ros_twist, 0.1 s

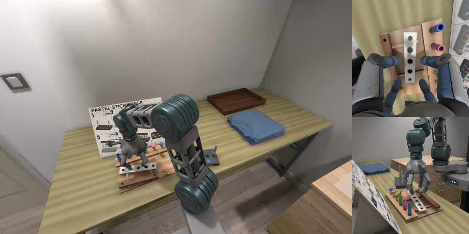R 514 189 103, 0 0 -100, 60 -80 0, 73, tips 0 -46 157, 46 0 157, 0 46 158, -46 0 158. Base. Camera 23 137 725, 75 -24 -61, -31 -95 0

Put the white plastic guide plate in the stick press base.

twist: {linear: {x: 0.000, y: 0.000, z: 0.000}, angular: {x: 0.00, y: 0.00, z: 0.00}}
gripper: {position: 0.073}
thumb: {thumb_x: 0.000, thumb_y: 0.000, thumb_z: 0.000}
index: {index_x: 0.000, index_y: 0.000, index_z: 0.000}
middle: {middle_x: 0.000, middle_y: 0.000, middle_z: 0.000}
ring: {ring_x: 0.000, ring_y: 0.000, ring_z: 0.000}
cmd_vel: {linear: {x: 0.000, y: 0.000}, angular: {z: 0.00}}
